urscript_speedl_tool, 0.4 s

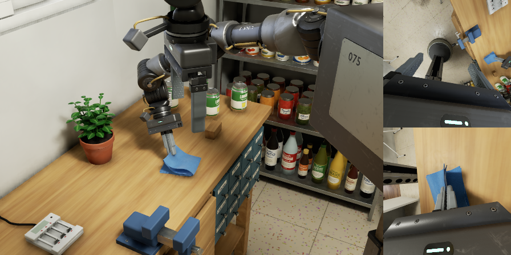R -72 791 1144, 24 83 -50, -89 40 23, 3. L -9 331 610, 0 100 0, -29 0 96, 110. Camera 1723, 0 52 85, 100 1 0

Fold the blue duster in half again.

speedl(in_tool([-0.007, 0.044, 0.019, 0.09, -0.01, 0.05]), a=5) # right
rq_move(255) # right
speedl(in_tool([0.000, 0.000, 0.000, 0.00, 0.00, 0.00]), a=5) # left
rq_move(0) # left
